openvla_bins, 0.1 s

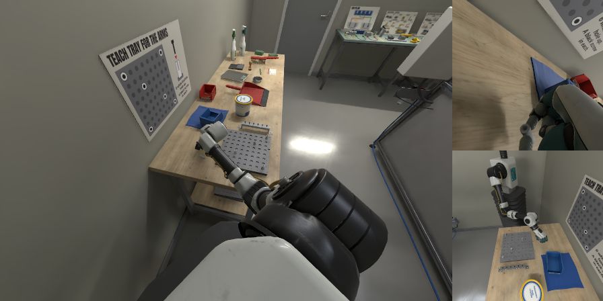R -94 -58 848, 11 41 91, -65 -66 38, 2, tips 18 34 106, 18 58 108, 7 44 67, -10 41 60, -21 41 54. Base. Head -43 50. Camera 1542, 0 -64 -77

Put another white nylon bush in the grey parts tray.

140 120 132 118 125 151 0 128 128 128 128 128 128 128 128 128 128 128 128 128 128 128 128 128 128 128 128
